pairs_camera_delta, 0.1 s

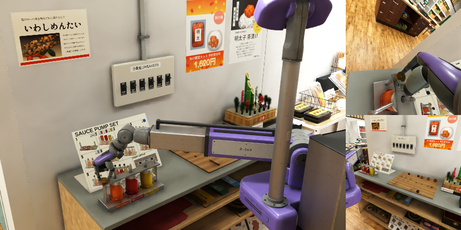R -297 273 1471, 2 94 35, -100 0 5, 5, tips 15 29 121, 15 66 123, 7 32 77, -8 29 69, -17 30 60. Base. Camera 925, 0 -93 -36

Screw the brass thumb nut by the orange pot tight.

position x=+1 y=+0 z=+0 rotation rx=+0.7 ry=+25.2 rz=+9.7 grip=-5 thumb thumb_x=+2 thumb_y=+21 thumb_z=-9 index index_x=+3 index_y=-23 index_z=-7 middle middle_x=+0 middle_y=-1 middle_z=-4 ring ring_x=+0 ring_y=-1 ring_z=-4 little little_x=+1 little_y=+1 little_z=-2 | base forward=+0 left=+0 turn_left=+0.0
